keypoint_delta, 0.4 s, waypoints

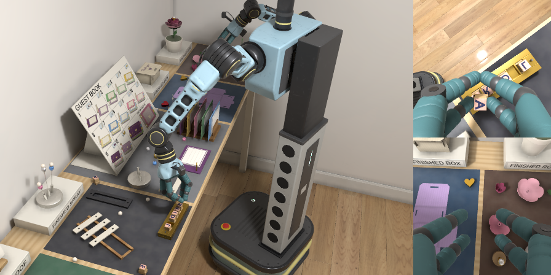R 112 946 2045, -56 82 13, 23 0 97, 33, tips 19 -24 131, 19 24 131, -19 24 131, -19 -24 131. L -43 1062 1113, 30 90 -31, -80 6 -59, 0, tips 19 4 131, 19 -8 131, -19 -17 131, -19 13 131. Base. Camera 1147, 3 59 81, 100 -4 0

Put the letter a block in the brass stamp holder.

R500500501502500504500500495t500500500i500500500m500500500r500500500 L510502469429497479437497451t500498499i500505499m500505499r500495498 B500500500
